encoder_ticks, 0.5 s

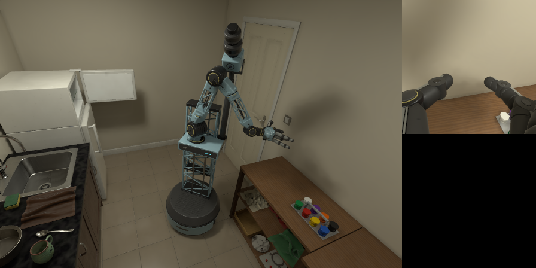R joints -58 13 27 134 -41 -51 107, -9 679 507, -44 88 -14, 89 45 0, 55, tips 0 -41 176, 30 124 157, 0 38 178, -30 125 157. Torso joints 582. Base. Camera 1418 458 1261, -81 -25 -53, -34 94 7
1392,2194,2360,3575,1579,1470,3268,55,0,-41,176,30,124,157,0,38,178,-30,125,157,582,0,0,2048

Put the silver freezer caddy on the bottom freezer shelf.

1337,2272,2340,3538,1790,1514,3139,43,0,-34,175,30,124,157,0,31,178,-30,124,157,582,0,0,2047
